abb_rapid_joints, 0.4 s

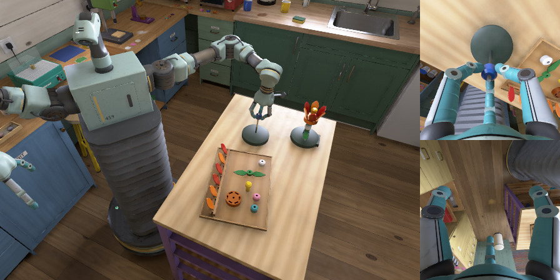R joints -17 128 31 111 -85 103 93, 377 -352 347, 0 0 -100, 0 100 0, 142, tips 0 -82 147, 71 41 147, -71 41 147. L joints 80 103 -79 103 -124 115 -24, 253 601 150, -6 -4 -100, 97 25 -7, 25, tips 0 19 147, 18 -10 146, -18 -10 148. Torso joints 405. Base. Camera 995 -51 991, -61 32 -73, 46 89 0
T_ROB_R: MoveAbsJ [-16.9,128.0,31.0,111.0,-85.0,102.8,93.5], vmax, fine, tool0;
T_ROB_R: g_MoveTo 142.1;
T_ROB_R: Set_thumb [0.0,-81.8,146.7];
T_ROB_R: Set_index [70.7,40.8,146.7];
T_ROB_R: Set_middle [-70.7,40.8,146.7];
T_ROB_L: MoveAbsJ [80.0,103.1,-79.3,102.7,-123.6,115.2,-24.0], vmax, fine, tool0;
T_ROB_L: g_MoveTo 24.7;
T_ROB_L: Set_thumb [0.0,19.2,147.2];
T_ROB_L: Set_index [18.2,-10.4,146.4];
T_ROB_L: Set_middle [-18.1,-10.5,147.5];
Set_torso [404.6];
Set_base [0.0,0.0,0.0];

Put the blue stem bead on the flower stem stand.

T_ROB_R: MoveAbsJ [-16.7,128.0,30.9,111.1,-85.1,102.9,93.6], vmax, fine, tool0;
T_ROB_L: MoveAbsJ [70.3,90.2,-77.4,87.4,-134.2,134.1,-38.0], vmax, fine, tool0;
T_ROB_L: g_MoveTo 9.6;
T_ROB_L: Set_thumb [0.0,14.1,145.9];
T_ROB_L: Set_index [14.7,-8.2,145.2];
T_ROB_L: Set_middle [-11.2,-5.3,144.4];
